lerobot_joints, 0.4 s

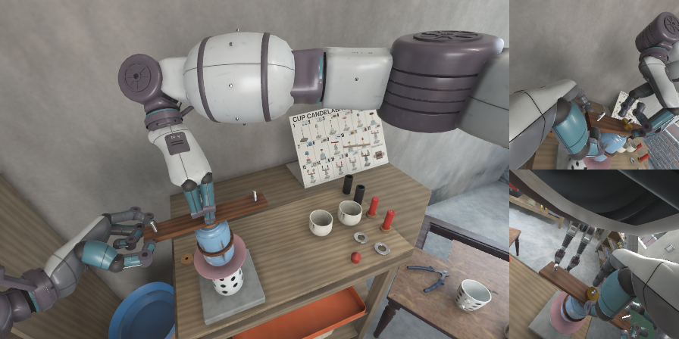R joints 106 8 -90 54 125 -109 -116, 719 64 327, -1 1 -100, -98 20 1, 20, tips 22 30 153, 23 87 154, 8 54 92. L joints 47 31 -11 88 94 -70 22, 749 166 291, -25 -89 -37, -96 27 0, 20, tips 25 -30 133, 26 -85 135, 9 -56 79. Torso joints 534. Camera 374 142 652, 69 -41 -59, -57 -82 -10
{"right_j1.pos": 105.9, "right_j2.pos": 7.5, "right_j3.pos": -89.9, "right_j4.pos": 54.3, "right_j5.pos": 124.9, "right_j6.pos": -109.2, "right_j7.pos": -115.7, "right_grip.pos": 17, "right_thumb_x.pos": 21.7, "right_thumb_y.pos": 30.0, "right_thumb_z.pos": 152.8, "right_index_x.pos": 22.6, "right_index_y.pos": 87.5, "right_index_z.pos": 154.4, "right_middle_x.pos": 8.1, "right_middle_y.pos": 54.2, "right_middle_z.pos": 92.5, "left_j1.pos": 46.9, "left_j2.pos": 30.7, "left_j3.pos": -11.2, "left_j4.pos": 88.1, "left_j5.pos": 94.3, "left_j6.pos": -69.7, "left_j7.pos": 21.7, "left_grip.pos": 16, "left_thumb_x.pos": 24.7, "left_thumb_y.pos": -30.4, "left_thumb_z.pos": 133.0, "left_index_x.pos": 25.9, "left_index_y.pos": -84.8, "left_index_z.pos": 135.0, "left_middle_x.pos": 8.5, "left_middle_y.pos": -55.7, "left_middle_z.pos": 79.2, "t1.pos": 534.3}

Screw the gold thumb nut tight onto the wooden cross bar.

{"right_j1.pos": 105.8, "right_j2.pos": 7.8, "right_j3.pos": -89.8, "right_j4.pos": 54.6, "right_j5.pos": 125.0, "right_j6.pos": -108.8, "right_j7.pos": -114.9, "right_grip.pos": 12, "right_thumb_x.pos": 21.7, "right_thumb_y.pos": 34.1, "right_thumb_z.pos": 152.9, "right_index_x.pos": 22.7, "right_index_y.pos": 83.2, "right_index_z.pos": 154.4, "right_middle_x.pos": 8.0, "right_middle_y.pos": 54.2, "right_middle_z.pos": 92.6, "left_j1.pos": 46.9, "left_j2.pos": 30.7, "left_j3.pos": -11.2, "left_j4.pos": 88.1, "left_j5.pos": 94.3, "left_j6.pos": -69.6, "left_j7.pos": 21.8, "left_grip.pos": 3, "left_thumb_x.pos": 25.4, "left_thumb_y.pos": -39.2, "left_thumb_z.pos": 130.0, "left_index_x.pos": 27.6, "left_index_y.pos": -73.5, "left_index_z.pos": 130.9, "left_middle_x.pos": 8.5, "left_middle_y.pos": -55.8, "left_middle_z.pos": 79.2, "t1.pos": 534.3}
